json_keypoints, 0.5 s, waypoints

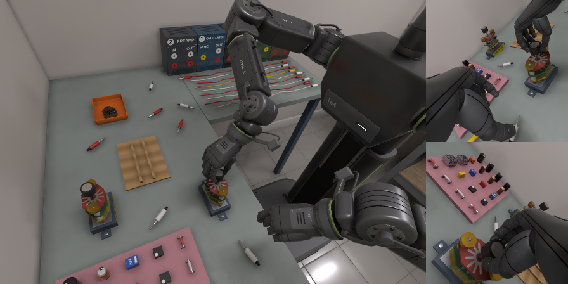R 547 2 137, 0 0 -100, 98 17 0, 22, tips 13 22 104, 18 56 106, 3 56 106, -10 50 102, -23 51 92. L 498 171 172, -10 -23 -97, -90 43 0, 31, tips 13 -10 104, 13 -69 105, 5 -36 62, -9 -33 56, -18 -33 50. Base. Camera 738 275 619, -34 -59 -73, -91 41 9
{"right": {"points": [547.0, 2.2, 257.3, 526.3, -1.3, 137.3, 567.9, 6.1, 137.3], "thumb": [12.8, 21.6, 104.0], "index": [17.5, 56.4, 105.7], "middle": [3.0, 56.4, 105.5], "ring": [-10.1, 49.9, 102.0], "little": [-23.4, 51.1, 91.9]}, "left": {"points": [510.9, 198.6, 288.3, 475.5, 182.2, 172.1, 521.2, 160.7, 172.2], "thumb": [12.6, -9.7, 104.4], "index": [12.7, -69.2, 105.0], "middle": [5.3, -36.5, 62.2], "ring": [-8.6, -33.5, 55.6], "little": [-18.3, -32.5, 50.0]}, "base": [0.0, 0.0, 0.000]}

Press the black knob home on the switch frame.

{"right": {"points": [546.6, 1.8, 261.5, 524.8, -1.9, 141.4, 568.5, 5.9, 141.5], "thumb": [12.8, 20.5, 104.3], "index": [17.6, 57.3, 106.1], "middle": [3.0, 57.4, 105.8], "ring": [-10.1, 51.4, 102.0], "little": [-23.4, 52.6, 91.9]}, "left": {"points": [510.5, 198.5, 288.5, 475.3, 182.1, 172.3, 520.6, 160.8, 172.3], "thumb": [12.2, -8.9, 104.4], "index": [12.5, -68.6, 105.0], "middle": [5.3, -36.6, 61.9], "ring": [-8.6, -33.4, 55.7], "little": [-18.1, -32.5, 50.1]}, "base": [-0.1, -0.1, 0.000]}
